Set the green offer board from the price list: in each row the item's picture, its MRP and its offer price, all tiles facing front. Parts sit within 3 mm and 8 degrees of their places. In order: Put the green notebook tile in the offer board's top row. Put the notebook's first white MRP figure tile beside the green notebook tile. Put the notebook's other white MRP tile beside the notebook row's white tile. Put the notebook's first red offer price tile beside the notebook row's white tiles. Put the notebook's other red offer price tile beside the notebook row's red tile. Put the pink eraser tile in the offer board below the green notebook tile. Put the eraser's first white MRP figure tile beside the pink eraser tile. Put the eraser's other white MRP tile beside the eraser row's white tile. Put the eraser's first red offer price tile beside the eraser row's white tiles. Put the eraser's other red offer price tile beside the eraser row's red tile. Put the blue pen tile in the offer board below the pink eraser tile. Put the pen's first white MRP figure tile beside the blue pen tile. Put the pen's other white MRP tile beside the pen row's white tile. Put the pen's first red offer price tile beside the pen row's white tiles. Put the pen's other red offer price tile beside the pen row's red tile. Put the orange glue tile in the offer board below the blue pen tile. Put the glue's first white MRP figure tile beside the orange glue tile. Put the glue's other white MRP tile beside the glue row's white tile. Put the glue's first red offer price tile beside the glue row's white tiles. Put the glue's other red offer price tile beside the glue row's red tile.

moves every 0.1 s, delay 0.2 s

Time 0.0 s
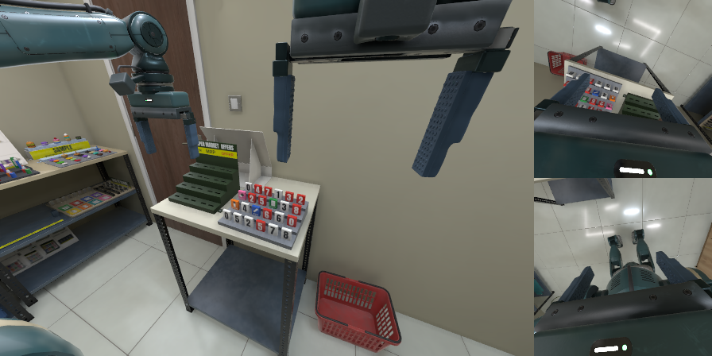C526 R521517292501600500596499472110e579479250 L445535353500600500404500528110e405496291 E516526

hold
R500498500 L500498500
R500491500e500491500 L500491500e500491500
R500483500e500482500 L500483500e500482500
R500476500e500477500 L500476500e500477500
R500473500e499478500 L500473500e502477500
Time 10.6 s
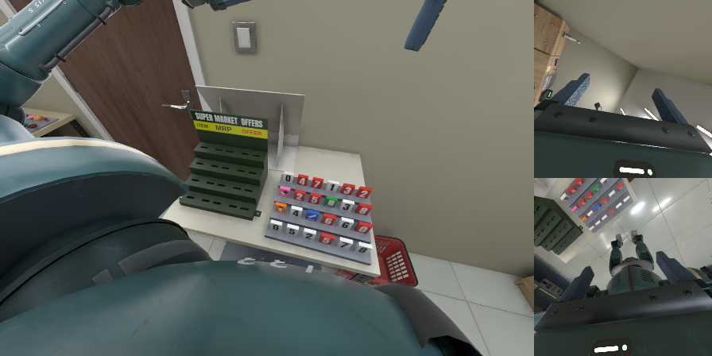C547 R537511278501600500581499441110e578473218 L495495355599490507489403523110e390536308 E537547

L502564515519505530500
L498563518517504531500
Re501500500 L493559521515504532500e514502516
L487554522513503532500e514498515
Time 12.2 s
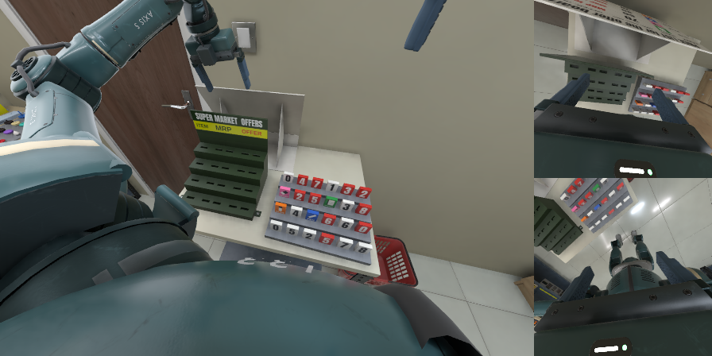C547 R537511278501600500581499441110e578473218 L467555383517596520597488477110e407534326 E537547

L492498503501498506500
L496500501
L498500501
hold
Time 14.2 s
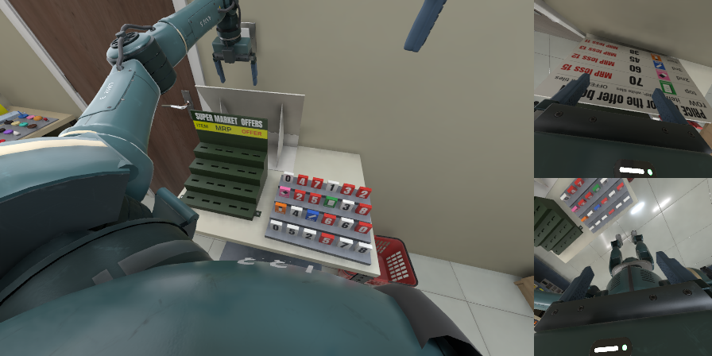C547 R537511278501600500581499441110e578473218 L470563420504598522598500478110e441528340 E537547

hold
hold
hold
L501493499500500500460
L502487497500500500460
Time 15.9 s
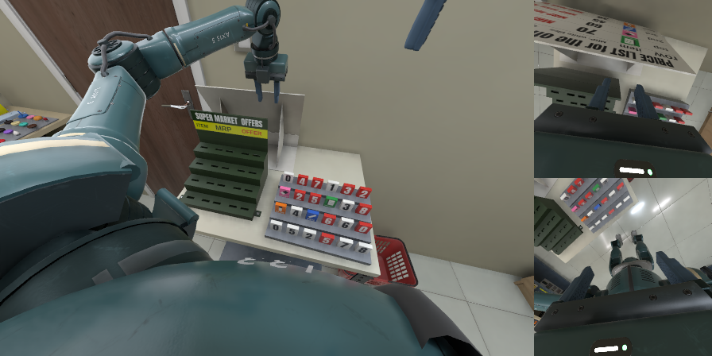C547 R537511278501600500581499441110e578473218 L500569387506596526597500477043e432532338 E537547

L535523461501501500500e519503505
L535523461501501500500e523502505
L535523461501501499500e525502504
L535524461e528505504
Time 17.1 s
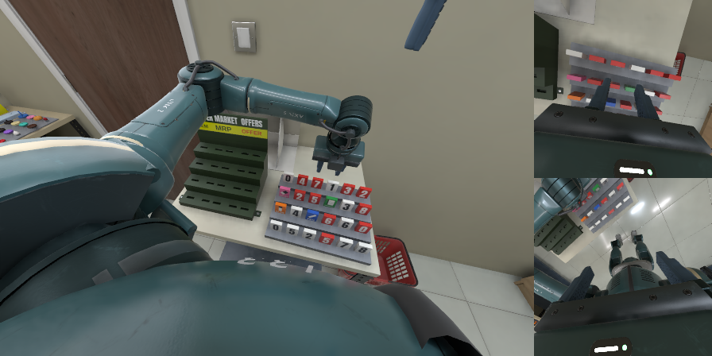C547 R537511278501600500581499441110e578473218 L544602339508595531597501474043e469543341 E537547

L505524494
L501515498
L500507500
hold
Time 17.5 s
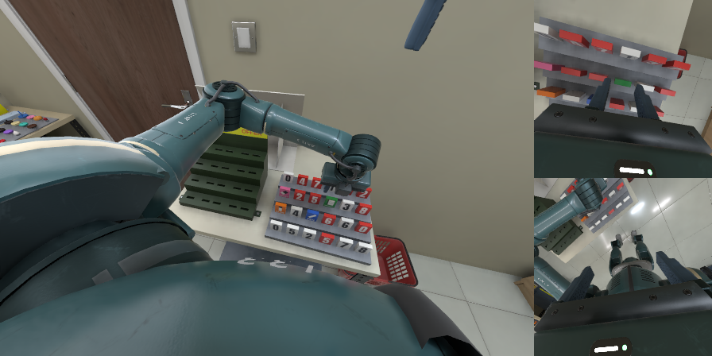C547 R537511278501600500581499441110e578473218 L548614334508595532597500474043e474549340 E537547

hold
hold
hold
L500508500501501500500
L501517499501501501500
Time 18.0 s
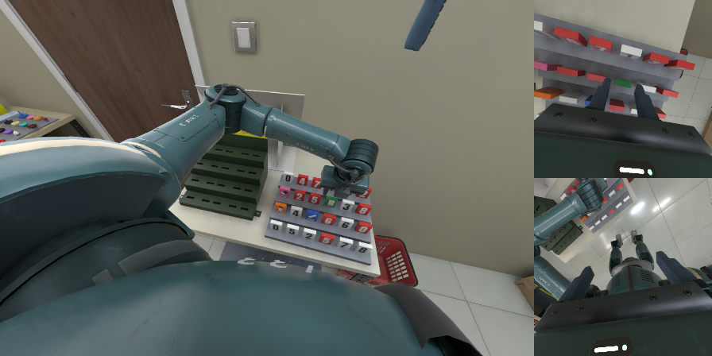C547 R537511278501600500581499441110e578473218 L548615334508595532597500474043e474549340 E537547

L501519499501500501500
L501516500
L500511500
L499507500
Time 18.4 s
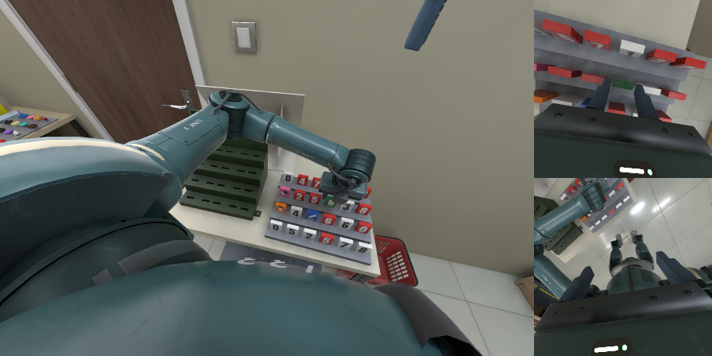C547 R537511278501600500581499441110e578473218 L549622334508594533596501473043e475552339 E537547

L500504500
L500502500
hold
L500499499500500500460
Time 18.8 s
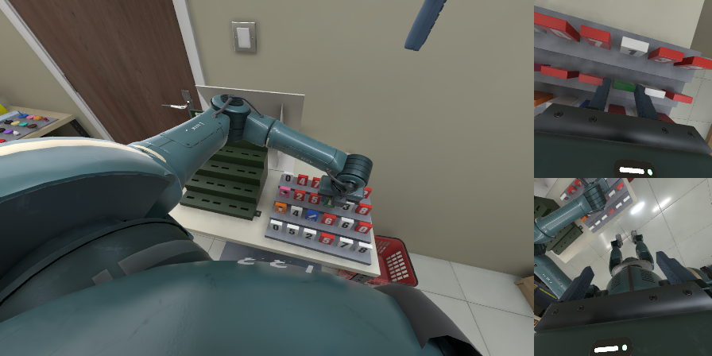C547 R537511278501600500581499441110e578473218 L549624334508594533596501473043e475554338 E537547

L500499500500500500460
L500500500500500500460
hold
hold
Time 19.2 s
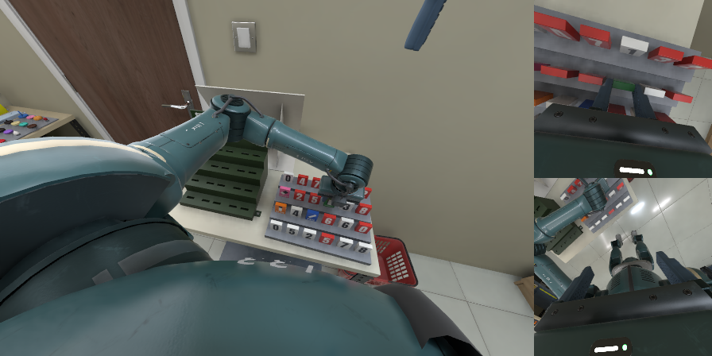C547 R537511278501600500581499441110e578473218 L549624334508594533596501473035e475553338 E537547

hold
L500494500
L500486500
L498473501
L495464502e494479504
L489463505e485477506
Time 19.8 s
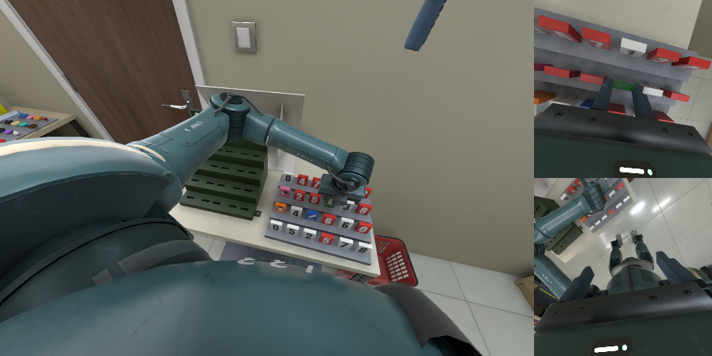C547 R537511278501600500581499441110e578473218 L549620334508594533596501473035e474551339 E537547

L482470509
L471481515
L462490519
L455494522
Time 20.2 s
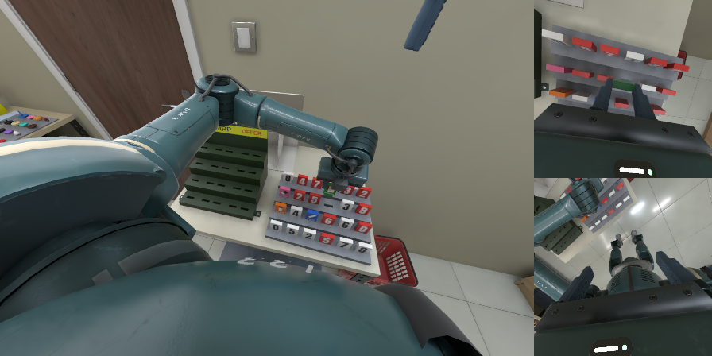C547 R537511278501600500581499441110e578473218 L543606337508594533596501473035e465543342 E537547

L452494523500499500500
L450494524e445494497
L450494524e446493491
L450494524
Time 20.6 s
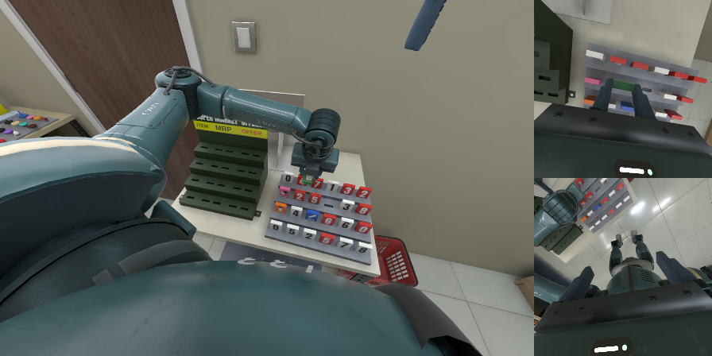C547 R537511278501600500581499441110e578473218 L523603346508594533597501474035e442541341 E537547

L450494524500499500500
L450493525
L450493524
L450494524500499501500
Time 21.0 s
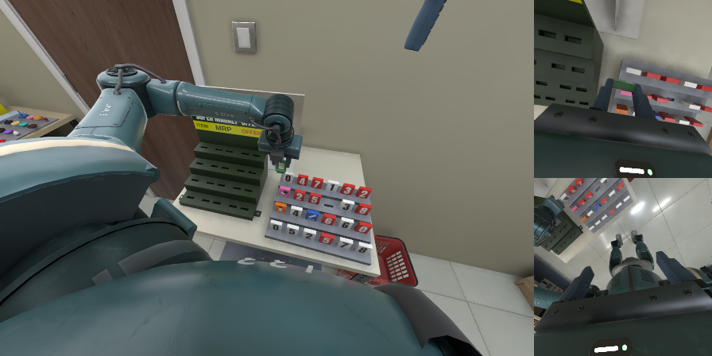C547 R537511278501600500581499441110e578473218 L502601356508594532597500475035e420540334 E537547

L450494524
L450494525
L450494524
L450494524500499500500
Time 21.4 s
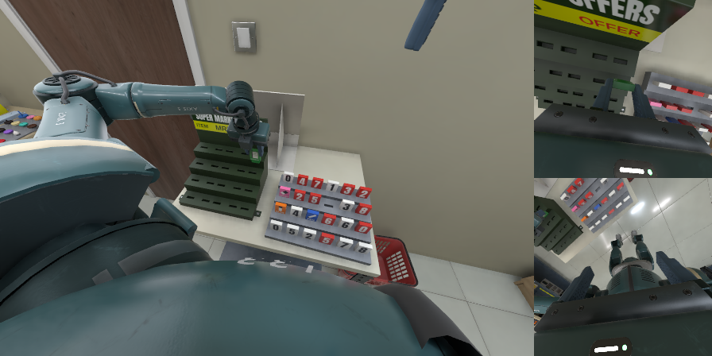C547 R537511278501600500581499441110e578473218 L480598366508594532597500476035e403541323 E537547

L451493524
L450493524
L450494523
L452494523500499500500
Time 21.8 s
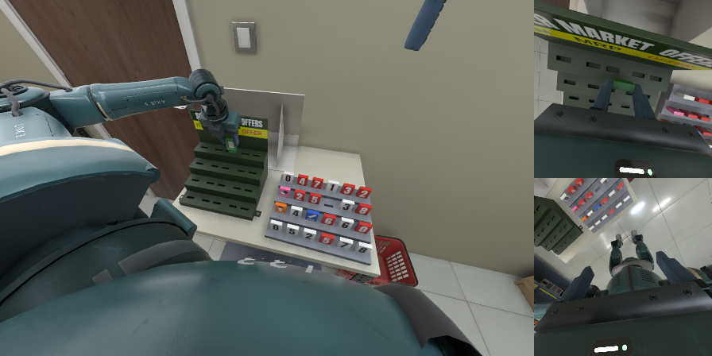C547 R537511278501600500581499441110e578473218 L459595376508594532597500476035e393541312 E537547

L456495521
L464498517
Re500500501 L473503513e497504495
L485507508
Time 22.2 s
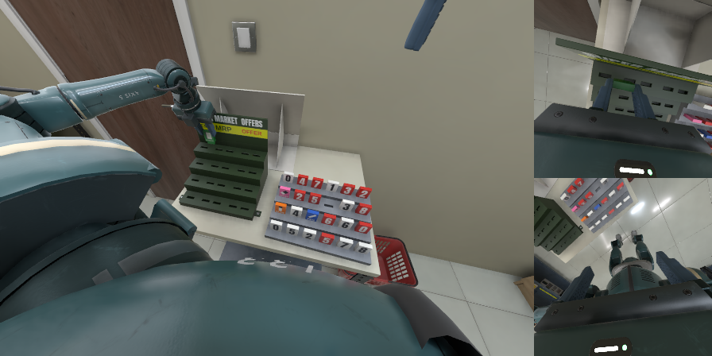C547 R537511278501600500581499441110e578473218 L439593385508595532597500477035e389541307 E537547

L494508504
L499506500
hold
hold
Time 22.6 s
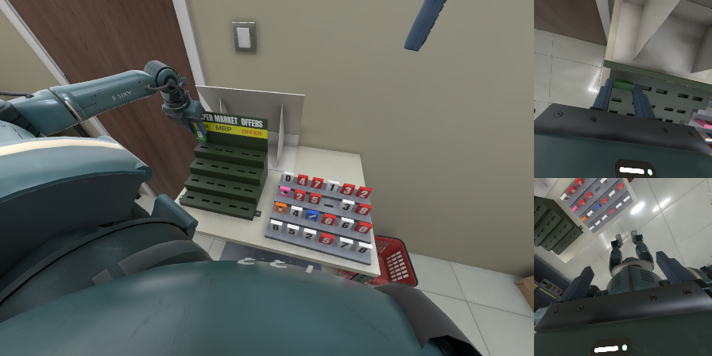C547 R537511278501600500581499441110e578473218 L433596387508595532597500477035e389542306 E537547

hold
hold
L500502499
L500504499
L501505498
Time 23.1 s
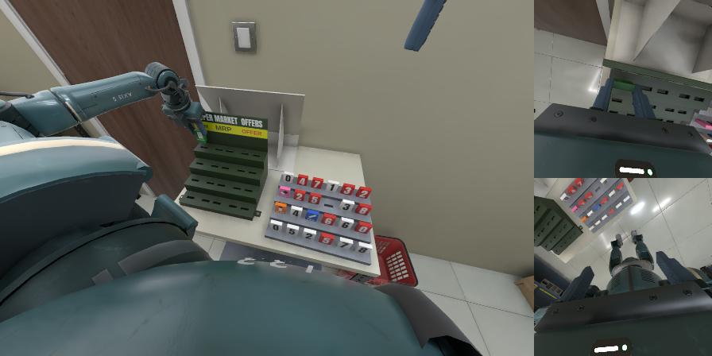C547 R537511278501600500581499441110e578473218 L433596387508594532597500477035e389542306 E537547

L501505497
L500505497
L500505498
L500505499
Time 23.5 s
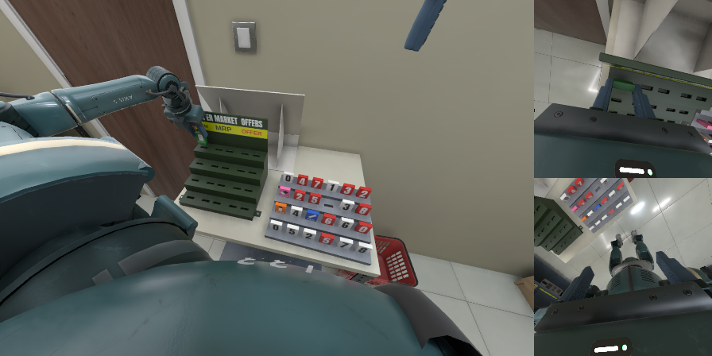C547 R537511278501600500581499441110e578473218 L434598386508595532597500477035e389542306 E537547

L500504500
L500504500
L500505500
L500505500
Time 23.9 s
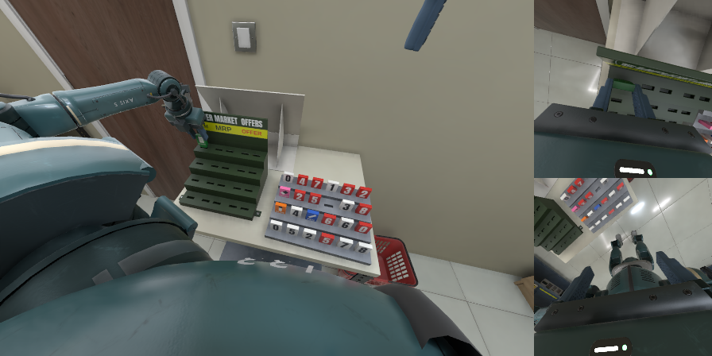C547 R537511278501600500581499441110e578473218 L434600386508594532597500477035e389542306 E537547

L500505500
L500505501
L500504501
hold
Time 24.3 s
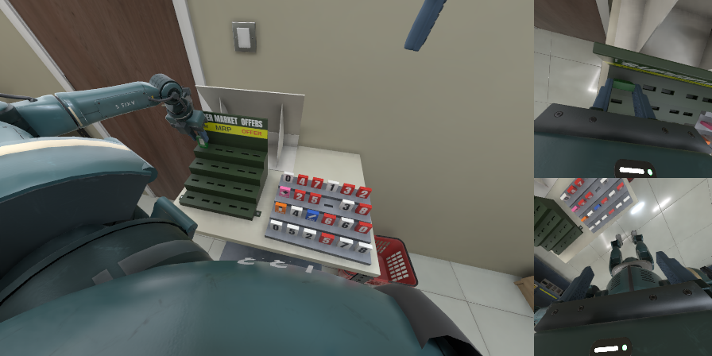C547 R537511278501600500581499441110e578473218 L434603386508595532597500477035e389542306 E537547

L500501500
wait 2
L500501500500500500510
L500501500500500500508
hold
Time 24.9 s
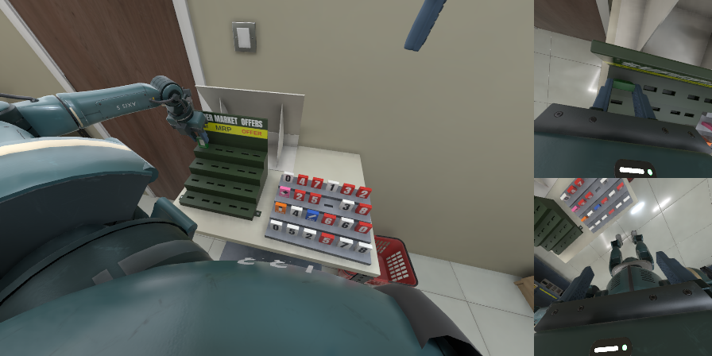C547 R537511278501600500581499441110e578473218 L434603386507594532597500477035e389542306 E537547

hold
L500496500
L500491500
L503487498
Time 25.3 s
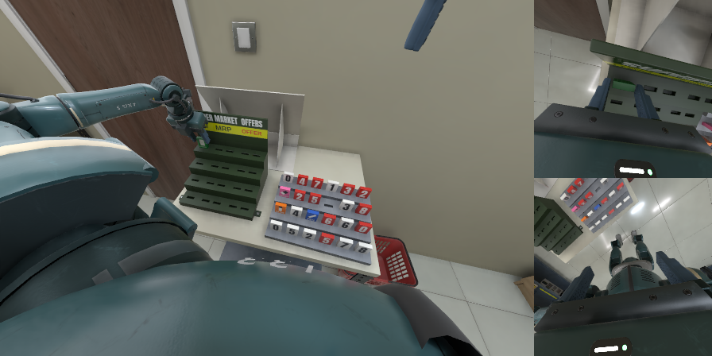C547 R537511278501600500581499441110e578473218 L434603386507594532597500477043e389542306 E537547

L508486495
L517490488
L527498481
L535505474
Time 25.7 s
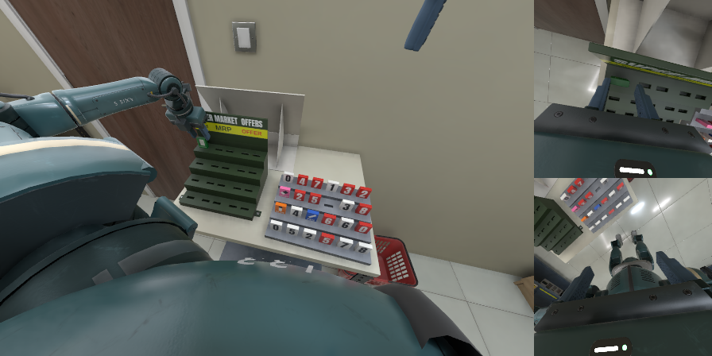C547 R537511278501600500581499441110e578473218 L437598384508594532597500477043e389542306 E537547

L541508470
L544509468
L545509468
L544508468499501500500
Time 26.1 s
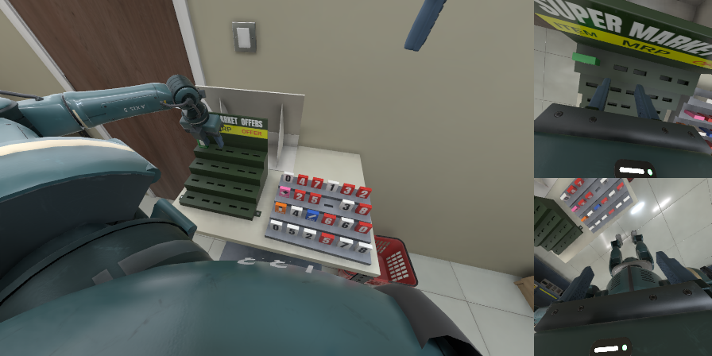C547 R537511278501600500581499441110e578473218 L454600372507594532597500477043e391542309 E537547

L544508468
L544509468
L544509468e527500528
L544509468500501500500e532499530
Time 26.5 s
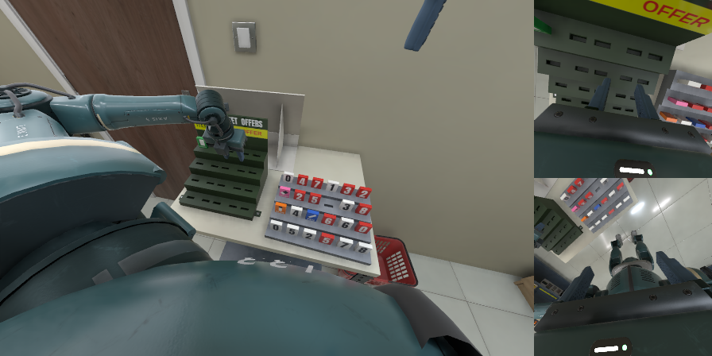C547 R537511278501600500581499441110e578473218 L473604358507595532597501476043e398542318 E537547

L544508468e539499531
L544508468
L544508468499501499500
L544509468
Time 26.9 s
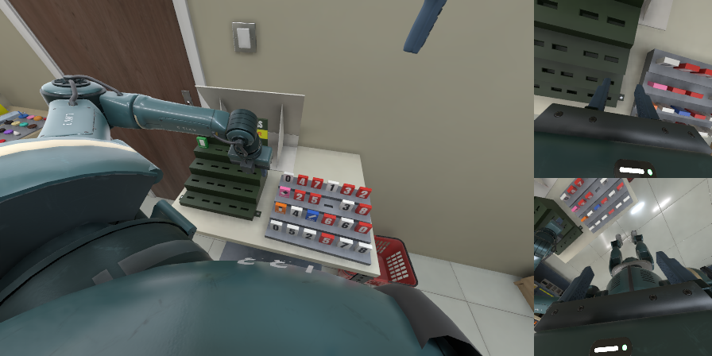C547 R537512278501600500581499441110e578473218 L492608345507594532597501476043e414542331 E537547

L544508468
L544508468e559505517
L544509468
L544508468
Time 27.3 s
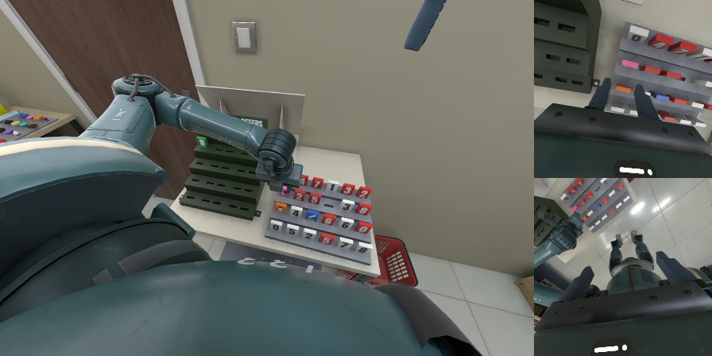C547 R537511278501600500581499441110e578473218 L511611331508595532597500475043e438545340 E537547

L544508468499501500500
L544508468
L544509467e558508491
L543508468
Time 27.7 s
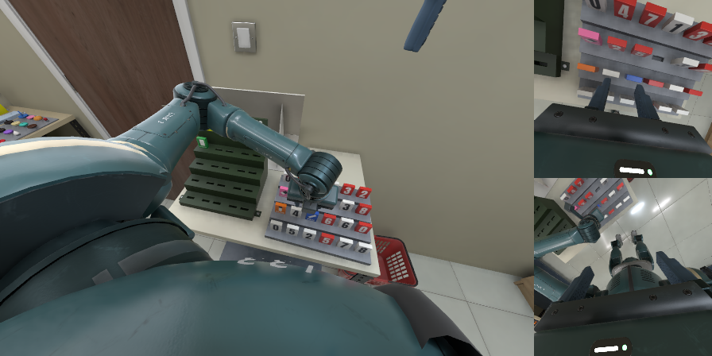C547 R537511278501600500581499441110e578473218 L530615318508595531597501474043e464550341 E537547

L542507469500501499500
L537509473
L530510478
L520511486
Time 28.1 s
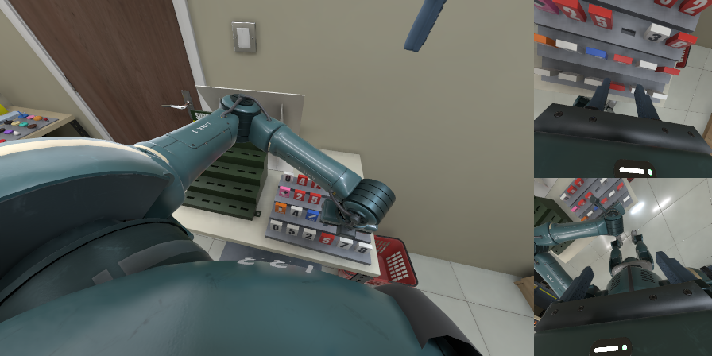C547 R537511278501600500581499441110e578473218 L548618306508595532596500473043e485554335 E537547

L510511493
L503508498
L500504500
hold
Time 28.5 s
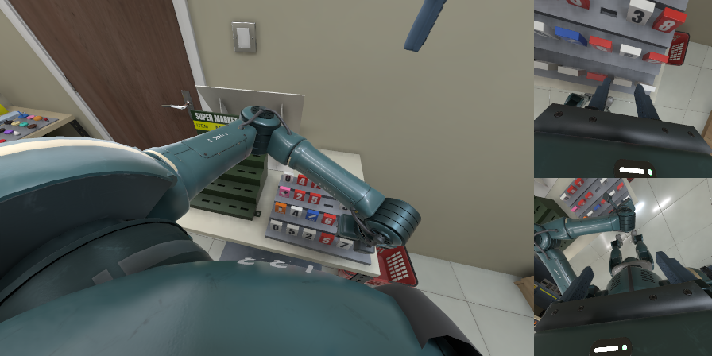C547 R537511278501600500581499441110e578473218 L553623302509595532596500473043e491557331 E537547

hold
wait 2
L500507500
L500515501501500501500
L500518500
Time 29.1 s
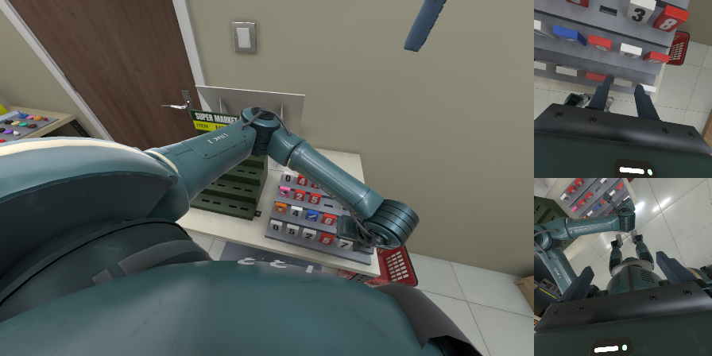C547 R537511278501600500581499441110e578473218 L553623302509594532596500473043e491558331 E537547

L500516500
L500511500
L500507500
hold
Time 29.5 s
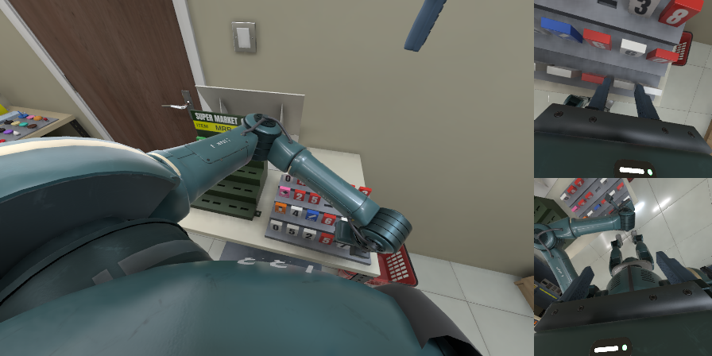C547 R537511278501600500581499441110e578473218 L553630302508594532596501473043e492561330 E537547

L500501500
L500500500500500500460
L500500500500500500460
L500500500500500500462
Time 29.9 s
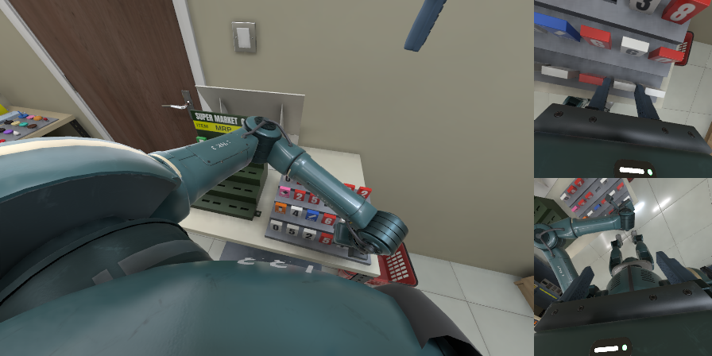C547 R537511278501600500581499441110e578473218 L553631302508594532596501473042e492561330 E537547

hold
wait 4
L500495500
L500487500
L499474501
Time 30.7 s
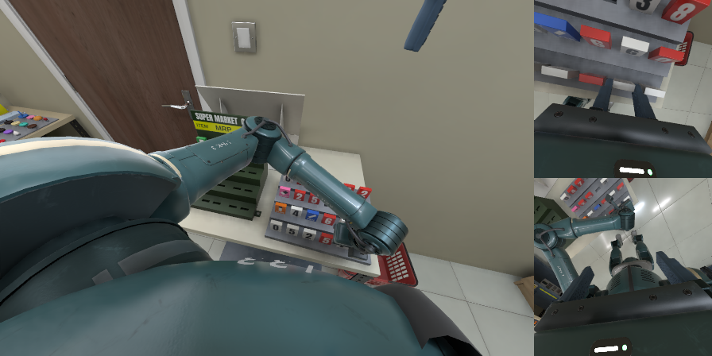C547 R537511278501600500581499441110e578473218 L553631302508594532596501473035e492561330 E537547

L496465503
L492464507e491478510
L486470512e485479512
L477479519
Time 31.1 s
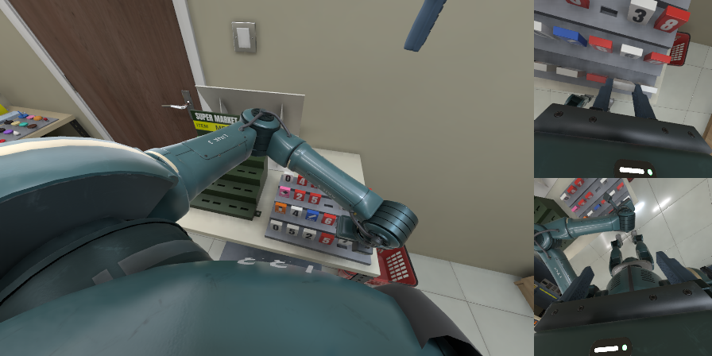C547 R537511278501600500581499441110e578473218 L552619303508594532596501473035e490554333 E537547

L470488525500499500500
L463492529
L460493532
L459493533
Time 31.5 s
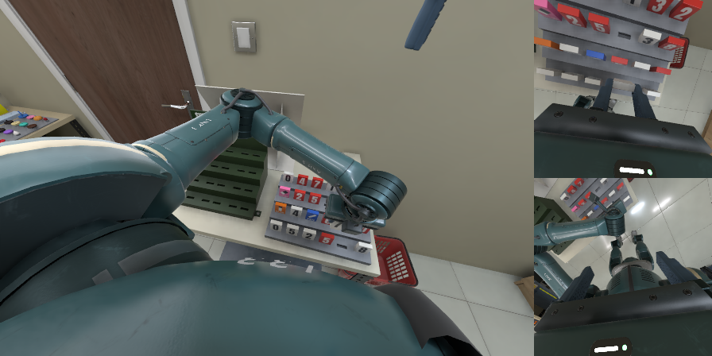C547 R537511278501600500581499441110e578473218 L541611311508594532596500474035e475549339 E537547

L459493533e444488507
L458492534501499500500
L458492534
L458493533
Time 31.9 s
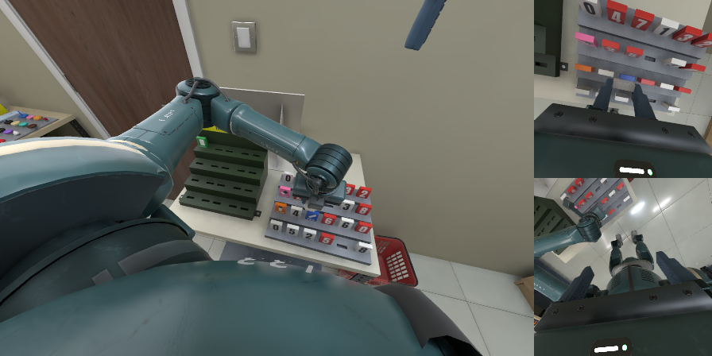C547 R537511278501600500581500441110e578473218 L524608325508594532597500474035e450545342 E537547

L459492533
L459492534500499501500
L458492534
L458493534500499500500e452494478
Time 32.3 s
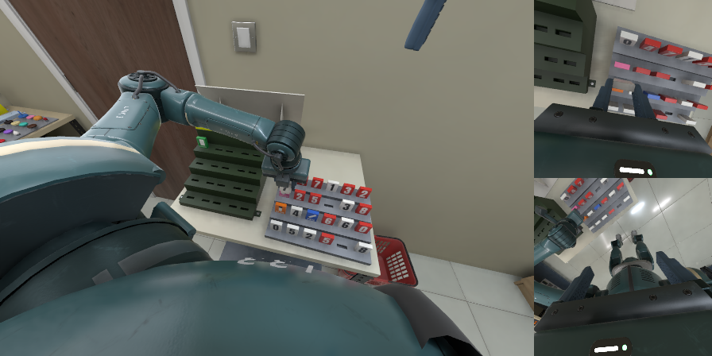C547 R537511278501600500581499441110e578473218 L506605339508594532597500475035e426543337 E537547

L458493533e457495476
L458492533e462497475
L458492533
L458492534500499500500
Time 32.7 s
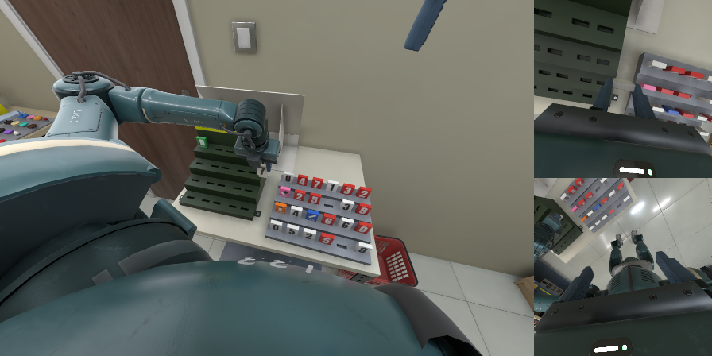C547 R537511278501600500581499441110e578473218 L488602353508595532597500476035e407541326 E537547

L458492533
L459492533
L459492533
L461493531
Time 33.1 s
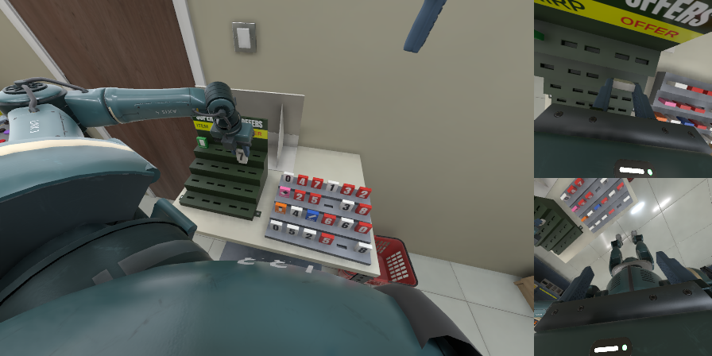C547 R537511278501600500581499441110e578473218 L470599367508595531597500477035e397541316 E537547

L464494529
L471498523500499501500
L478503517
L488507510
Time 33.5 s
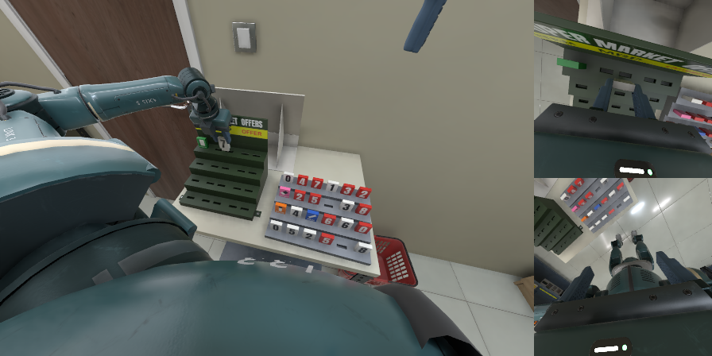C547 R537511278501600500581499441110e578473218 L453596379508595531597500477035e393541312 E537547

L495508504
L500506501
L501502500
hold
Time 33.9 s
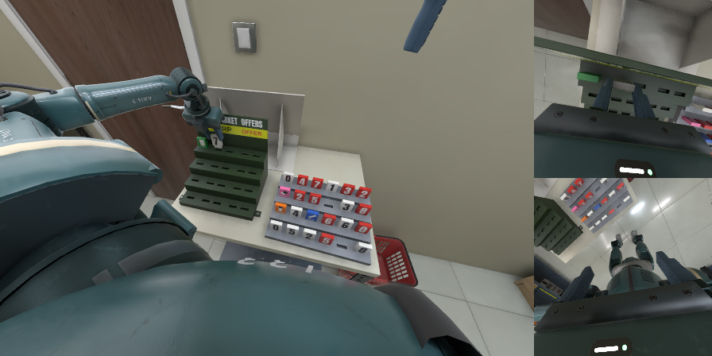C547 R537511278501600500581499441110e578473218 L449599383507595531597500477035e393541312 E537547

hold
hold
L500501499
L499502499
L499504498
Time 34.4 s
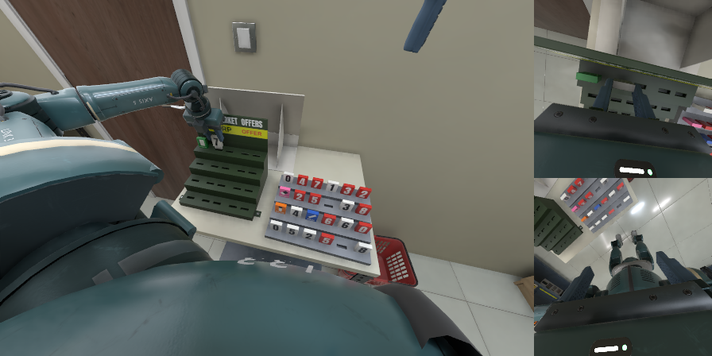C547 R537511278501600500581499441110e578473218 L449599383507595531597500477035e393541312 E537547

L500506499
L500506500
L500506500
L500506500
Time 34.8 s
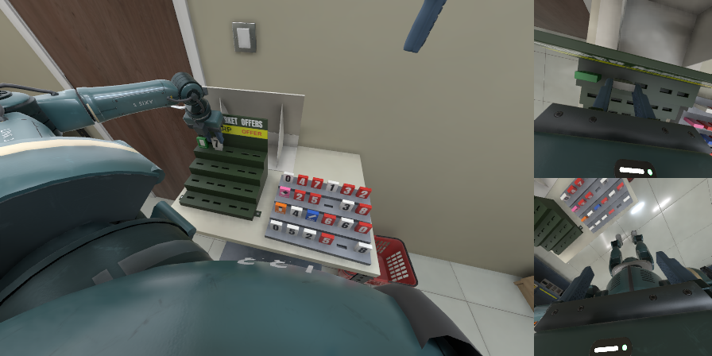C547 R537511278501600500581499441110e578473218 L449601382507595531597500477035e393541312 E537547

L500506500501500499500
L500504500
L500502500500500500500
hold
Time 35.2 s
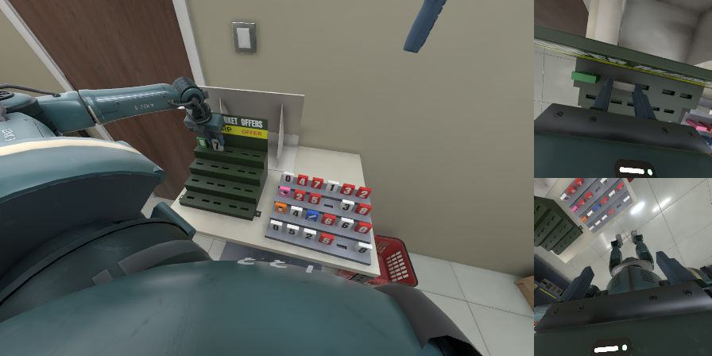C547 R537511278501600500581499441110e578473218 L449603382508594532597500477035e392541311 E537547

hold
L500502500500500500510
L500502500500500500508
hold
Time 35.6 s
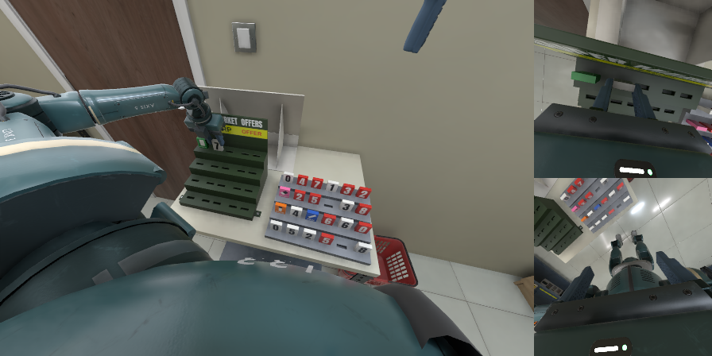C547 R537511278501600500581499441110e578473218 L449603382507594532597500477035e393541312 E537547

hold
L501497500
L500492500
L502487499
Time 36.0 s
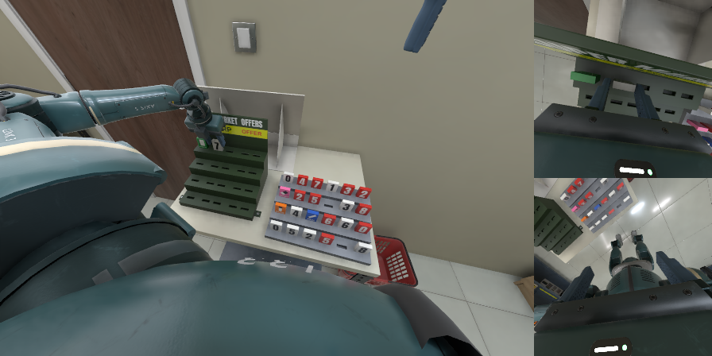C547 R537511278501600500581499441110e578473218 L449604382507595532597500477043e393541312 E537547

L506483498
L514485495
L526492491
L536500487500501500500
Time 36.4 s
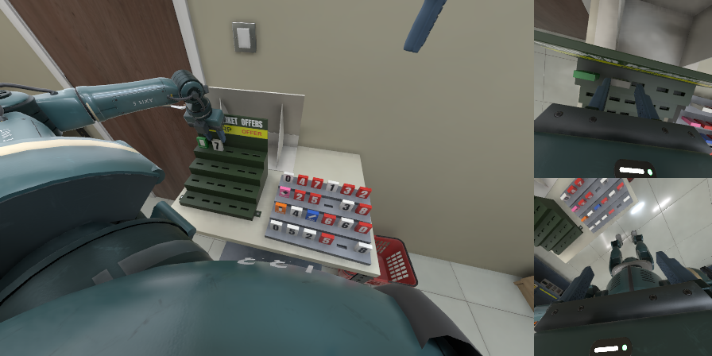C547 R537511278501600500581499441110e578473218 L452597381507594532597500477043e393541312 E537547

L544506484
L547509482499501500500
Re500501500 L548510482e526498524
L548511483500501500500
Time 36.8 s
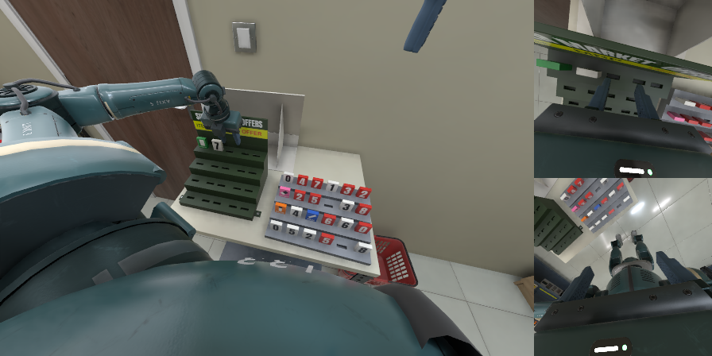C547 R537511278501600500581499441110e578473218 L469599375507595532597500476043e400542320 E537547

L548510483
L548511482500501499500
L548510482500502499500
L547511482
